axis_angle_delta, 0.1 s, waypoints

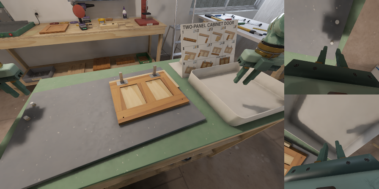R 537 -426 134, 0 0 -100, -32 -95 0, 24. L 497 518 98, 0 -1 -100, -34 94 0, 28. Base. Head 0 47. Camera 188 1 417, 69 0 -73, 0 -100 0

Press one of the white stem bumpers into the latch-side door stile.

right position: 0.0 -0.1 0.0; rotation: -0.26 -0.94 0.23 0.5; gripper: 2.5
left position: 0.1 0.1 -1.8; rotation: 0.97 0.25 -0.05 0.2
base: 0.0 -0.1 0.0
head: 0.4 0.4
